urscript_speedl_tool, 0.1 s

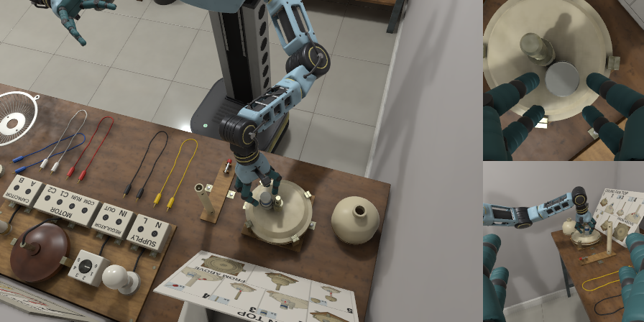R -468 694 803, 83 7 -56, -56 13 -82, 112, tips 19 -66 131, 19 66 131, -19 66 131, -19 -66 131. L -40 940 386, 18 93 -31, -86 0 -50, 42, tips 19 29 131, 19 -30 131, -19 -27 131, -19 27 131. Base. Camera 1852, -9 89 45, 100 10 0

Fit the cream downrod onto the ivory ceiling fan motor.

speedl(in_tool([0.000, 0.000, 0.000, 0.00, 0.00, 0.00]), a=5) # right
rq_move(0) # right
set_thumb([0.000, 0.000, 0.000]) # right
set_index([0.000, 0.000, 0.000]) # right
set_middle([0.000, 0.000, 0.000]) # right
set_ring([0.000, 0.000, 0.000]) # right
speedl(in_tool([0.001, 0.000, -0.050, 0.00, 0.00, 0.00]), a=5) # left
rq_move(162) # left
set_thumb([0.000, 0.000, 0.000]) # left
set_index([0.000, 0.000, 0.000]) # left
set_middle([0.000, 0.000, 0.000]) # left
set_ring([0.000, 0.000, 0.000]) # left
set_base([0.000, 0.000, 0.00])
